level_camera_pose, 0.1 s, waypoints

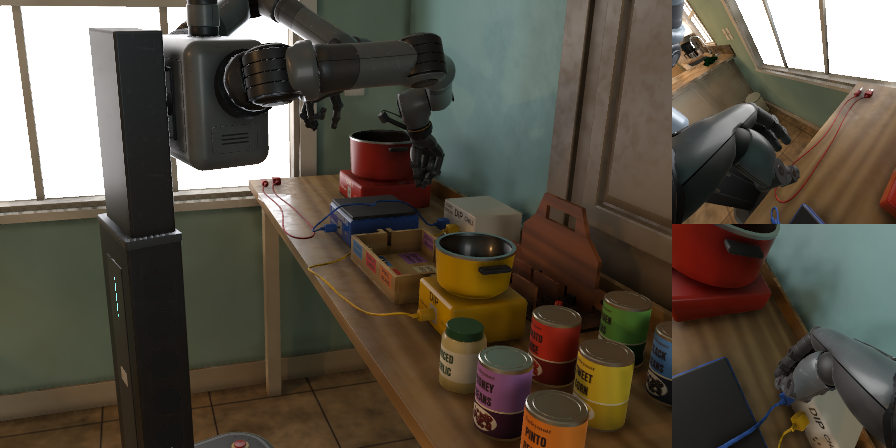R 223 436 1717, -12 98 -13, 67 18 72, 0, tips 17 43 122, 24 54 125, 6 51 124, -13 41 61. L -28 293 1755, 6 96 27, 99 -2 -17, 33, tips 17 -22 124, 26 -71 124, 6 -71 124, -13 -40 67. Base. Camera 574, 0 31 95, 100 -1 0
R556609679488598487567518572000t500500500i500500500m500500500r500500500 L493573689506596527599498483033t500500500i500500500m500500500r500500500 B500500500

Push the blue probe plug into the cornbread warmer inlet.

R556609679488598486568518571000t500502499i500498499r500500499 L492587678514596522587499450033i500501500
